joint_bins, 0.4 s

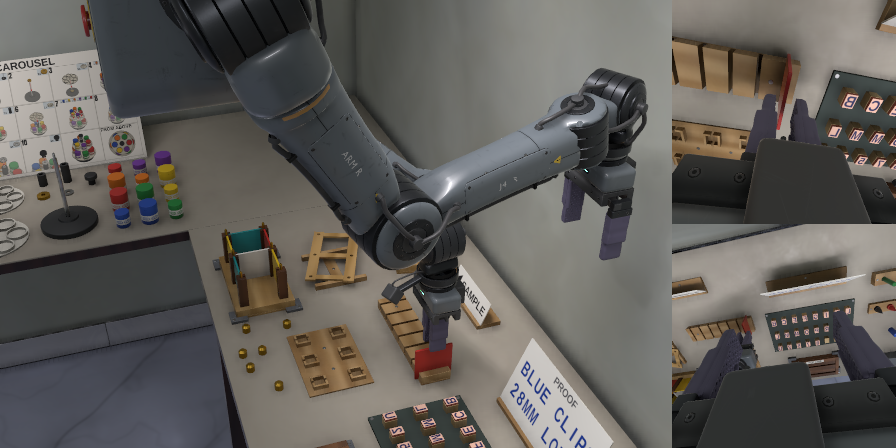R joints 24 -9 -10 79 -14 -105 26, 546 -97 368, 0 0 -100, 0 -100 0, 94. L joints 21 6 -53 52 -36 -54 81, 377 57 85, 0 0 -100, 0 -100 0, 18. Torso joints 752. Base. Camera -82 -958 1035, 23 81 -54, 96 -29 -3

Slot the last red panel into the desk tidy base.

128 128 128 128 128 128 128 255 133 119 121 102 141 143 116 48 128 128 128 128
